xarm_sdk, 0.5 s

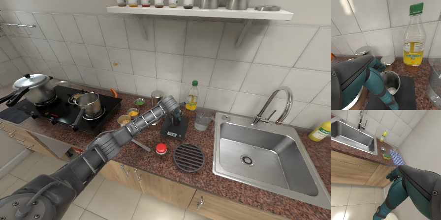R 398 -497 1038, 0 0 -100, 100 0 0, 96, tips 15 -12 123, 21 106 124, 4 106 125, -13 107 122. L 705 471 936, 31 -16 -94, -46 -89 -1, 96, tips 15 10 123, 21 -104 125, 4 -104 125, -12 -105 122. Base. Head 47 42. Camera 217 61 1538, 51 54 -67, 73 -68 0
right.set_servo_cartesian([397.8, -497.1, 1037.8, -180.0, 0.0, 90.0])
right.set_gripper_position(850)
right.move_thumb(14.9, -12.0, 123.1)
right.move_index(21.1, 105.6, 124.2)
right.move_middle(3.9, 106.3, 125.3)
right.move_ring(-12.6, 106.7, 121.6)
left.set_servo_cartesian([704.7, 470.6, 936.3, -179.7, -20.5, -27.4])
left.set_gripper_position(850)
left.move_thumb(14.8, 10.4, 123.4)
left.move_index(21.2, -104.0, 124.8)
left.move_middle(3.6, -103.7, 125.2)
left.move_ring(-12.4, -105.0, 121.8)
base.move(0.0, 0.0, 0.0)
head.move(46.8, 42.2)

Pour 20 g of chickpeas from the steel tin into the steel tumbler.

right.set_servo_cartesian([397.8, -496.6, 1037.9, -180.0, 0.0, 90.0])
left.set_servo_cartesian([637.9, 529.3, 975.8, -178.3, -30.4, -24.4])
left.move_thumb(14.9, 13.3, 122.4)
left.move_index(21.2, -108.1, 122.8)
left.move_middle(3.7, -108.8, 124.2)
left.move_ring(-12.4, -109.0, 119.8)
